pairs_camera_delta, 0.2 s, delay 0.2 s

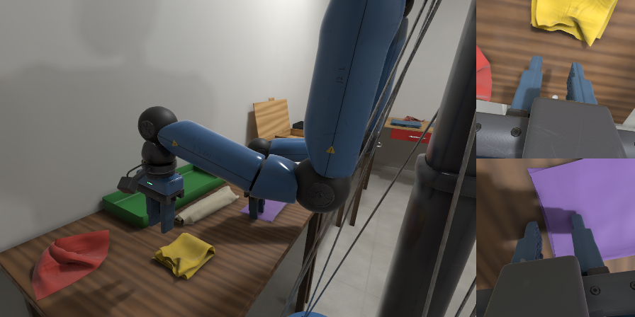R 63 181 845, -1 93 38, 54 -31 78, 35. L -175 145 562, -9 93 34, 84 25 -48, 30. Base. Camera 456, 4 -95 -32

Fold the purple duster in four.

R: position x=+0 y=+2 z=+1 | L: position x=+0 y=+0 z=+0 | base forward=+0 left=+0 turn_left=+0.0
